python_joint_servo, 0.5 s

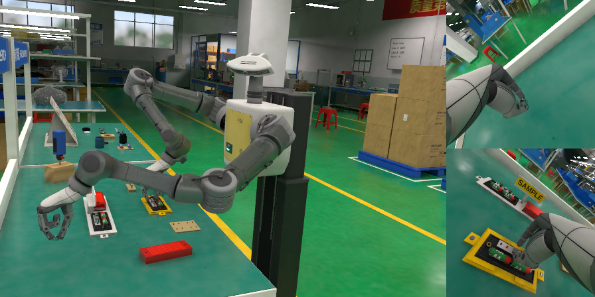R joints 105 33 -105 126 -125 76 -49, 463 -34 38, 0 2 -100, 99 -10 -1, 7, tips 16 35 134, 18 67 135, 7 49 67, -11 47 60. L joints 57 42 -43 77 47 -67 32, 828 278 70, 1 0 -100, -99 11 -1, 2, tips 16 -37 134, 18 -63 135, 7 -47 72, -11 -44 64. Torso joints 635. Base. Camera 883 1393 568, -44 -87 -21, -90 43 6
right.servo_j([1.836, 0.577, -1.838, 2.198, -2.179, 1.327, -0.860])
right.gripper.move(0.007)
right.move_thumb(0.016, 0.035, 0.134)
right.move_index(0.018, 0.067, 0.135)
right.move_middle(0.007, 0.049, 0.067)
right.move_ring(-0.011, 0.047, 0.060)
left.servo_j([1.002, 0.738, -0.749, 1.340, 0.828, -1.173, 0.554])
left.gripper.move(0.002)
left.move_thumb(0.016, -0.037, 0.134)
left.move_index(0.018, -0.063, 0.135)
left.move_middle(0.007, -0.047, 0.072)
left.move_ring(-0.011, -0.044, 0.064)
torso.move(0.635)
base.move(0.000, 0.000, 0.000)

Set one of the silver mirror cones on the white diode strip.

right.servo_j([1.942, 0.811, -1.856, 2.184, -2.027, 1.256, -1.009])
right.gripper.move(0.023)
right.move_thumb(0.013, 0.022, 0.134)
right.move_index(0.016, 0.079, 0.135)
right.move_middle(0.007, 0.047, 0.077)
right.move_ring(-0.011, 0.044, 0.069)
left.servo_j([0.864, 0.794, -0.744, 1.836, 0.796, -1.320, 0.676])
left.gripper.move(0.000)
left.move_thumb(0.017, -0.047, 0.131)
left.move_index(0.019, -0.053, 0.132)
left.move_middle(0.007, -0.048, 0.068)
left.move_ring(-0.011, -0.046, 0.060)
